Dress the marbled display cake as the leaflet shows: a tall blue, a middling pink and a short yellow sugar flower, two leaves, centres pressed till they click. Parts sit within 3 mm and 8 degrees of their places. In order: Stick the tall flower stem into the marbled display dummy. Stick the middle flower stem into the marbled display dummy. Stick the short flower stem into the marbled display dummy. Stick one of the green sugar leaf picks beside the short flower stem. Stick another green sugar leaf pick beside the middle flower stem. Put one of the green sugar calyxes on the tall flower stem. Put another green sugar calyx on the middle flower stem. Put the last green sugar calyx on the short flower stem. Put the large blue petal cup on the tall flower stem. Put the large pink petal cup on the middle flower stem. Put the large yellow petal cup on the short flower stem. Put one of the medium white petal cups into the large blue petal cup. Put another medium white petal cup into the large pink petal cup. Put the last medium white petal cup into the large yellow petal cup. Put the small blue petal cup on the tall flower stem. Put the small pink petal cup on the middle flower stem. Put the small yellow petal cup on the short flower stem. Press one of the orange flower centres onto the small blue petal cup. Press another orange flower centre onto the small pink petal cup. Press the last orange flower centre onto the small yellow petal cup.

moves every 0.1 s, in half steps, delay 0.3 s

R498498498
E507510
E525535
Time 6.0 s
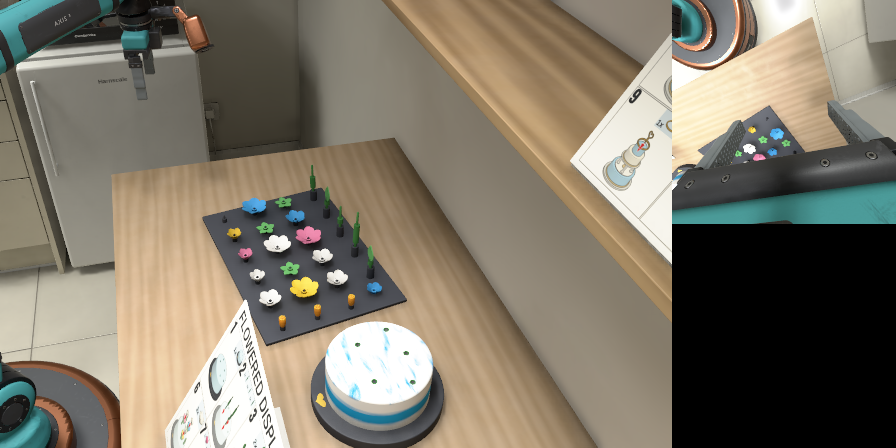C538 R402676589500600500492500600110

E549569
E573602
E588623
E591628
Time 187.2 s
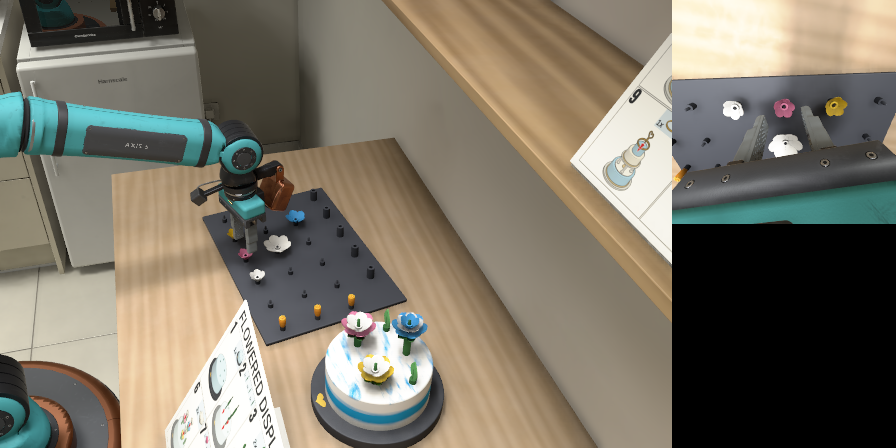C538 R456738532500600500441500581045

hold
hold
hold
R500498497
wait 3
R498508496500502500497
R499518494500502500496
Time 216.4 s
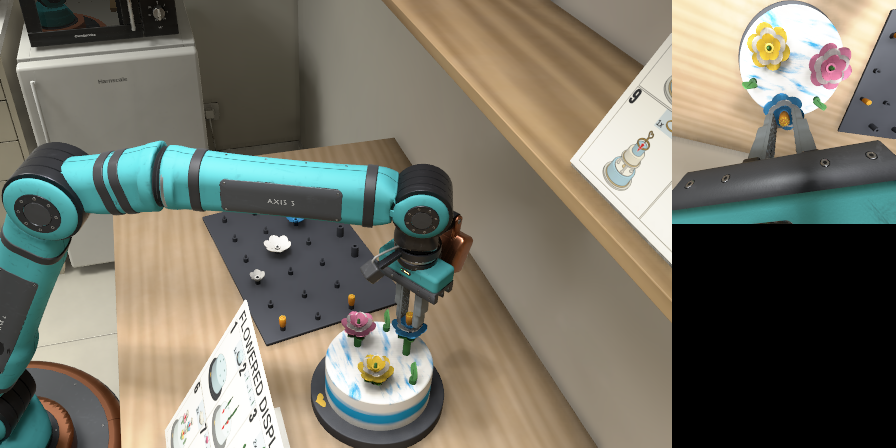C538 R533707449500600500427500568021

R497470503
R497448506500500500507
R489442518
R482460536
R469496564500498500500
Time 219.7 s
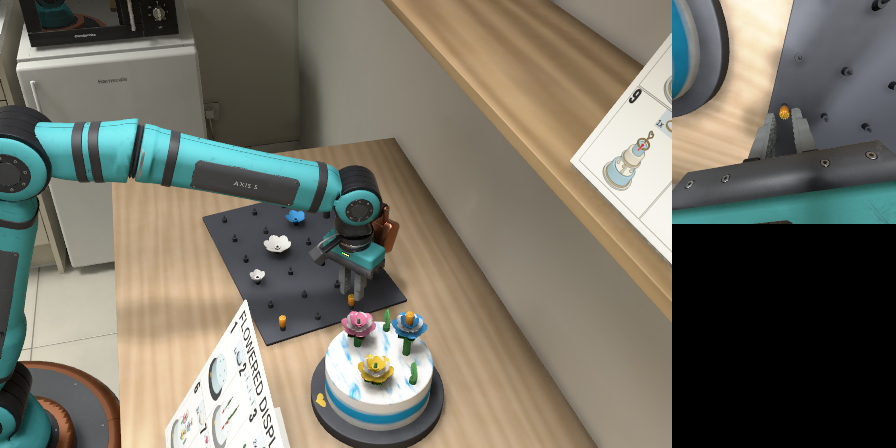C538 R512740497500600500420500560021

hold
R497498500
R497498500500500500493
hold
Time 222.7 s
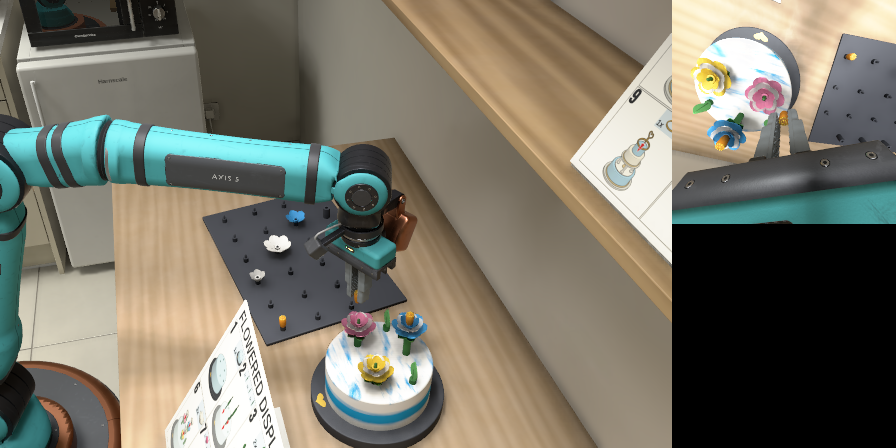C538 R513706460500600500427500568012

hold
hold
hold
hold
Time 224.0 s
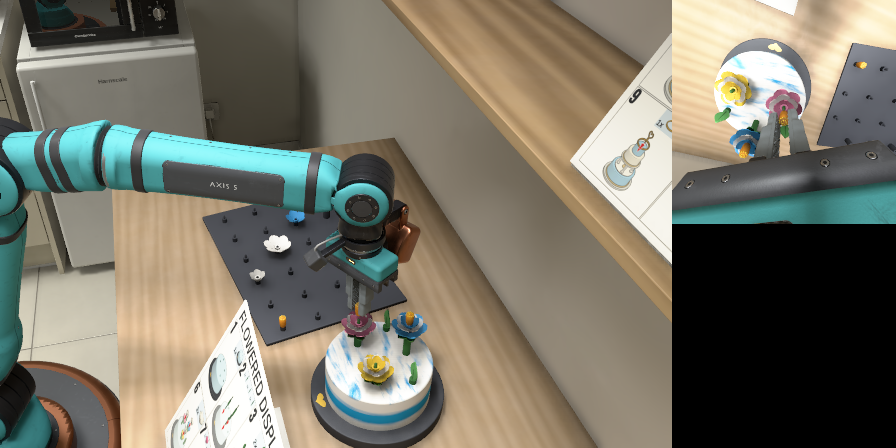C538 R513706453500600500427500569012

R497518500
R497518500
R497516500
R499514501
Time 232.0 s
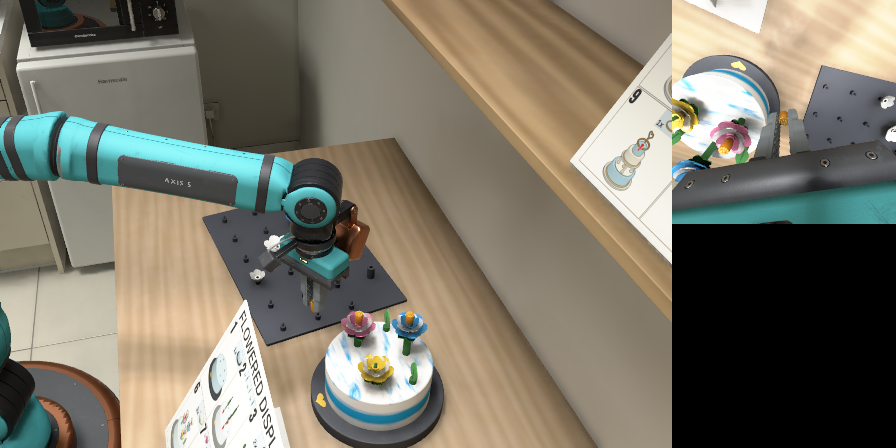C538 R496713461500600501423499564012

R581502401499506499500
R562522425499506499500
R540532452
R519526477
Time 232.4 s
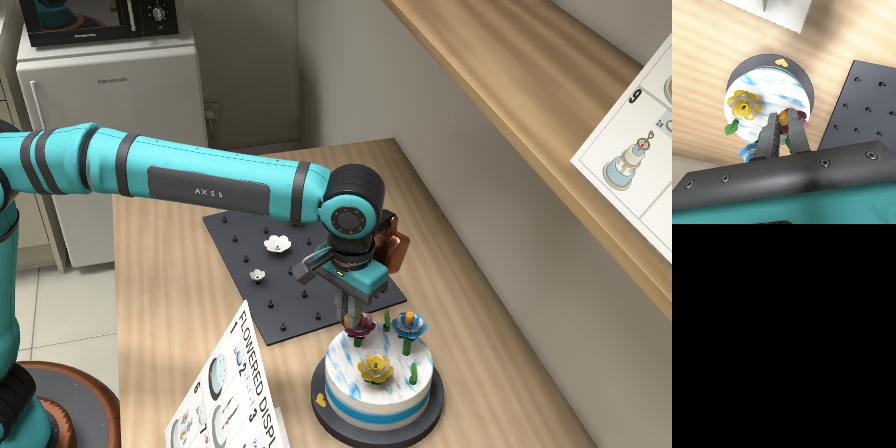C538 R509706446500600500425499567012

R506512492
hold
hold
hold
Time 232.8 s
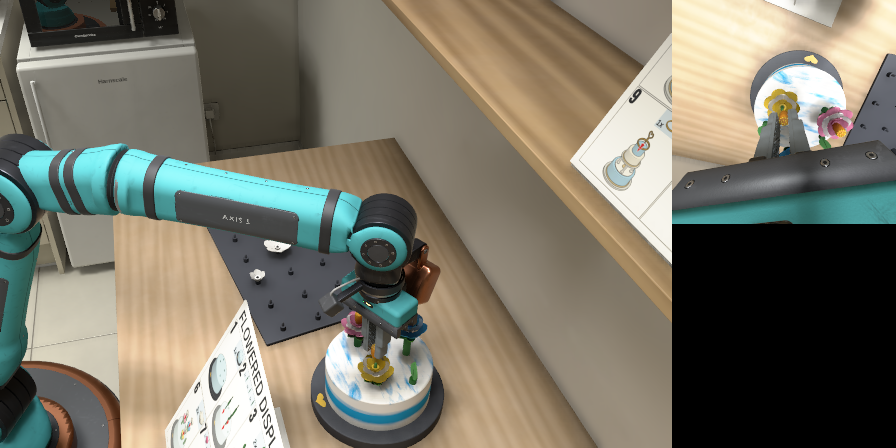C538 R519710434500600500428500569012

hold
R498498504
hold
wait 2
R497502503
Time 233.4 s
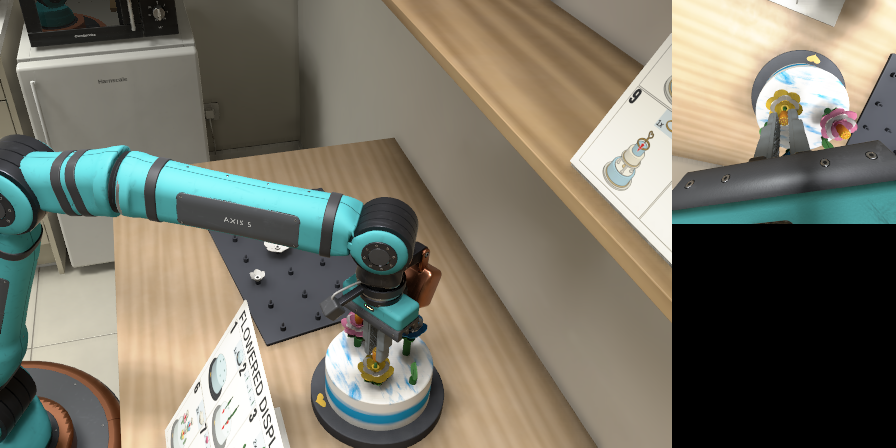C538 R520711433500600500428500569012

R497508503
R497512503
R497516503
R499518501
R499518501
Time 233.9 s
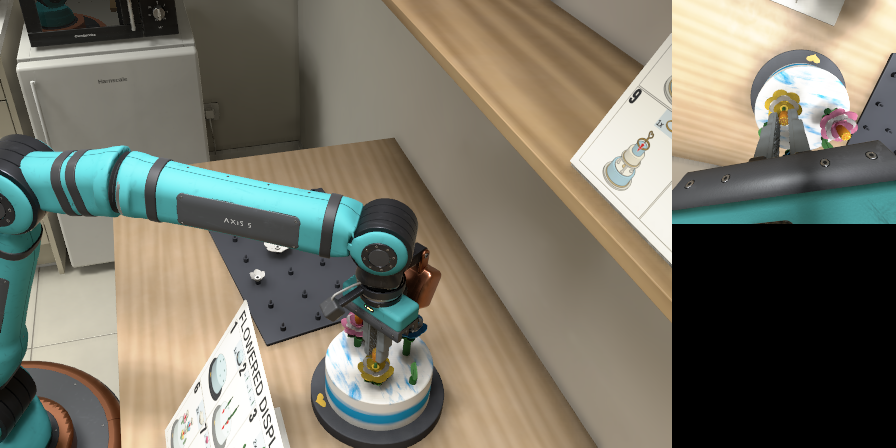C538 R520712434500600500428500569012

R499516501
R499514501
hold
R499512501
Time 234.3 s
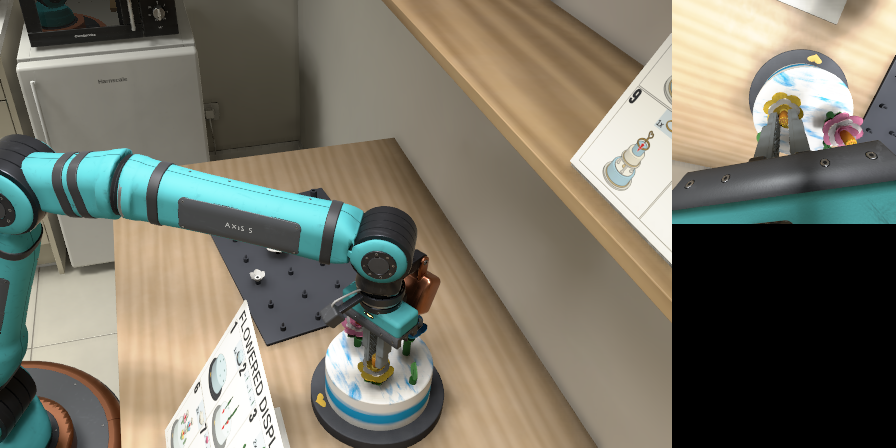C538 R520715434500600500428500569012

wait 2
R499504501
R499498501
hold
R497498503500500500510
R497498503500500500509
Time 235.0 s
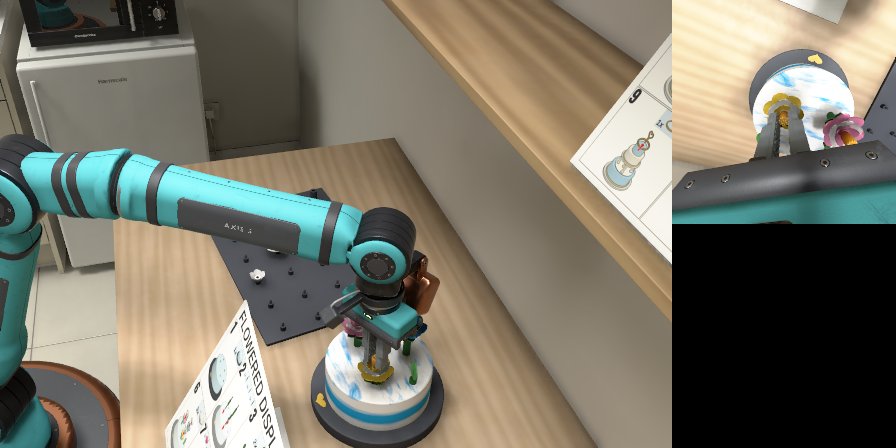C538 R520715434500600500428500569012

hold
hold
hold
hold
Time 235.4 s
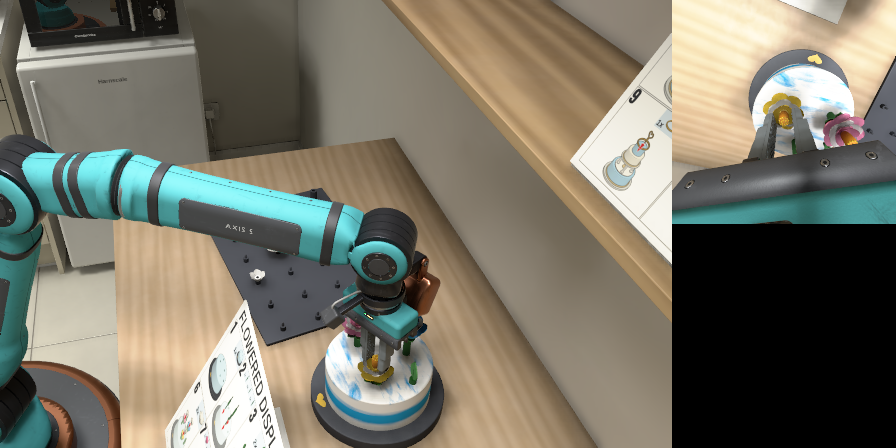C538 R520716434500600500428500569021

R499472501
R496446501
R493420504
R484410507500500500540
R464422518500500500540
R440442530500500500540
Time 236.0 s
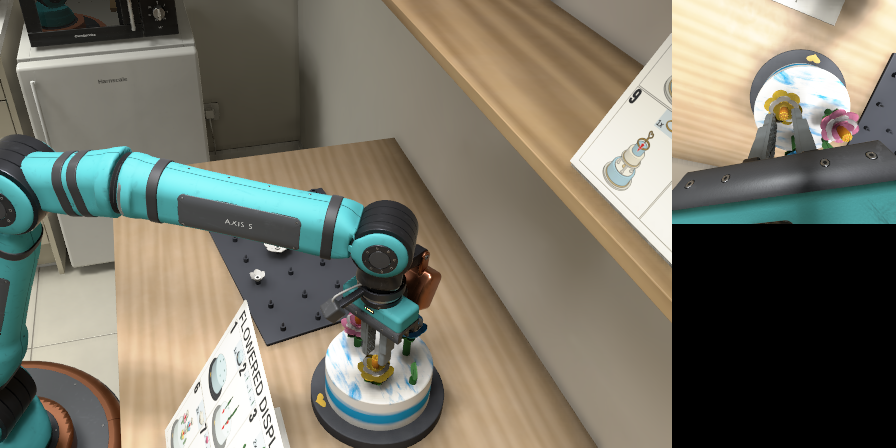C538 R520712434500600500428500569021

R414460543500500500540
R400470551500500500540
R394476554500500500527
R398478553
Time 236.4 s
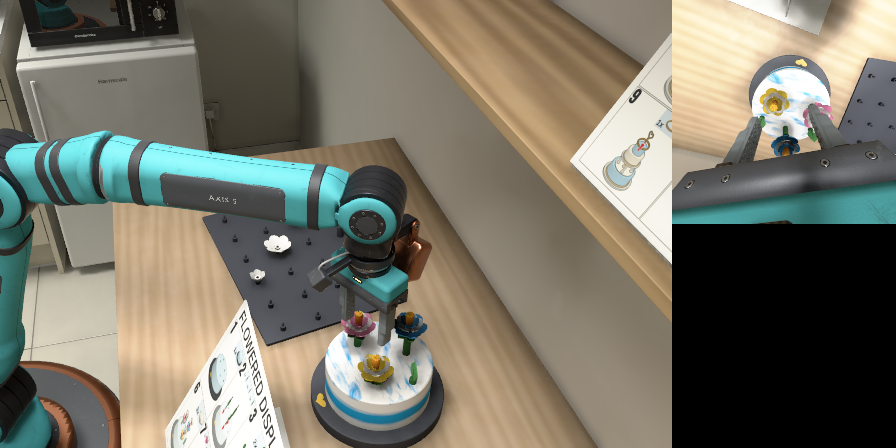C538 R513699437500600500428500569073

R417482543
R438486531
R464492518
hold
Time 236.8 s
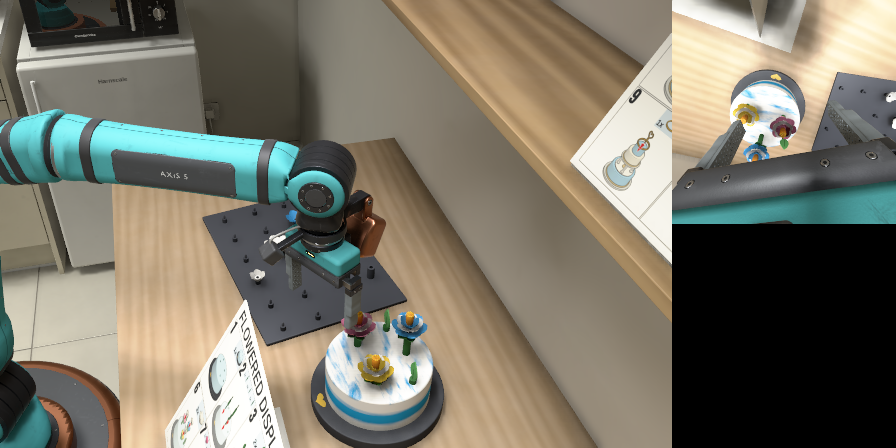C538 R496695445500600500428500569110

hold
hold
hold
hold
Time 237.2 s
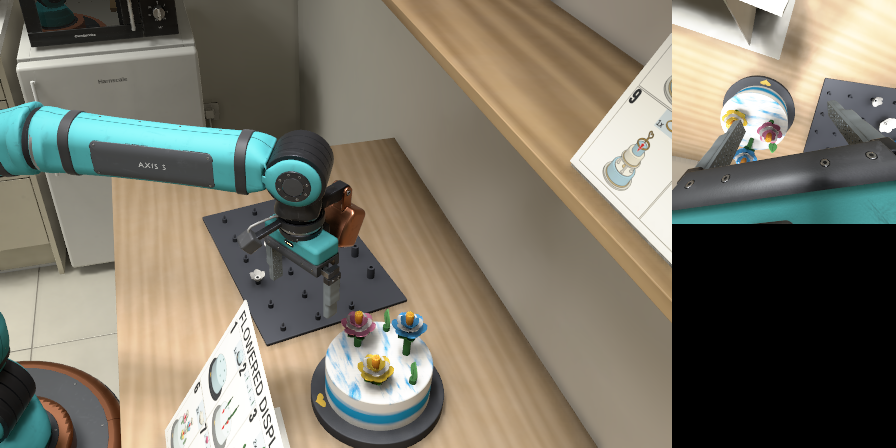C538 R491694448500600500428500569110

hold
hold
hold
hold
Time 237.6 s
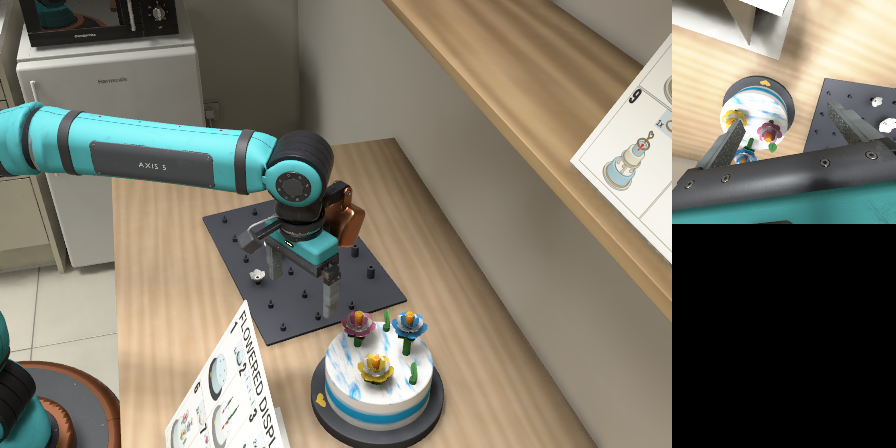C538 R491694448500600500428500569110

hold
hold
hold
hold
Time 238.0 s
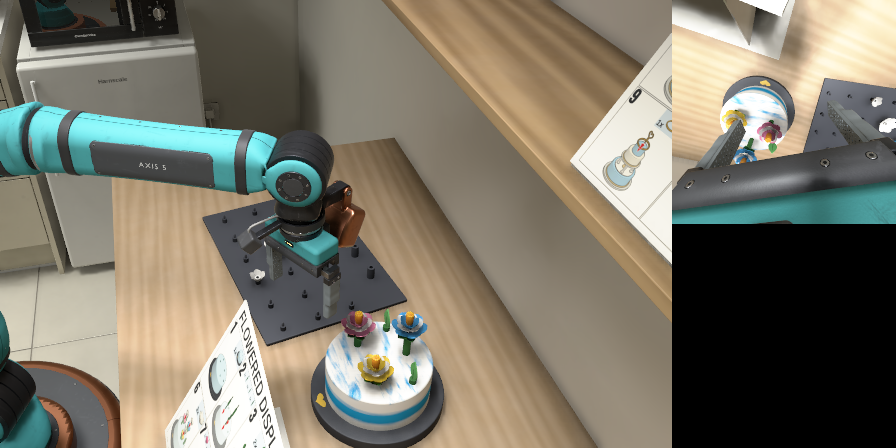C538 R491694448500600500428500569110

done
